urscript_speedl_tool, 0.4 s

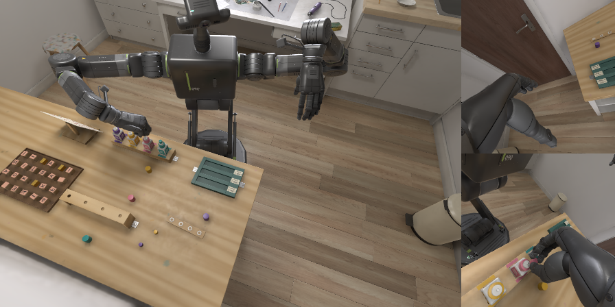R -345 757 593, 0 100 8, 99 -1 13, 3, tips 15 37 124, 24 55 125, 6 55 125, -10 42 56, -22 42 51. L 248 566 577, 0 100 0, 0 0 100, 96, tips 15 12 123, 21 -106 124, 4 -106 125, -13 -107 122, -28 -104 102. Base. Camera 901, 2 84 55, 100 -2 0

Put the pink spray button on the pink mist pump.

speedl(in_tool([-0.004, -0.002, 0.012, 0.00, 0.02, -0.04]), a=5) # right
rq_move(255) # right
set_thumb([0.000, 0.000, 0.000]) # right
set_index([0.000, 0.000, 0.000]) # right
set_middle([0.000, 0.000, 0.000]) # right
set_ring([0.000, 0.000, 0.000]) # right
set_little([0.000, 0.000, 0.000]) # right
speedl(in_tool([0.000, 0.000, 0.000, 0.00, 0.00, 0.00]), a=5) # left
rq_move(0) # left
set_thumb([0.000, 0.000, 0.000]) # left
set_index([0.000, 0.000, 0.000]) # left
set_middle([0.000, 0.000, 0.000]) # left
set_ring([0.000, 0.000, 0.000]) # left
set_little([0.000, 0.000, 0.000]) # left
set_base([0.000, 0.000, 0.000])
